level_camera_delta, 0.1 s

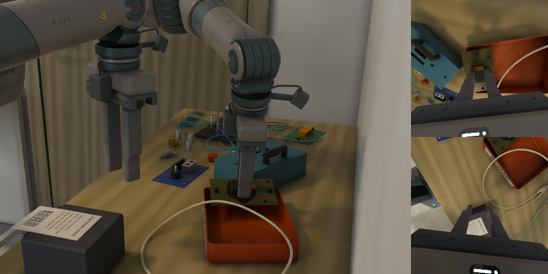R -129 325 746, -1 100 0, 67 1 -74, 42. L 80 409 865, -1 98 21, 4 21 -98, 26. Base. Camera 466, 1 34 94, 100 -2 0

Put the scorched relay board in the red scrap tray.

R500500501500500500500 L500504483500500499495 B500500500
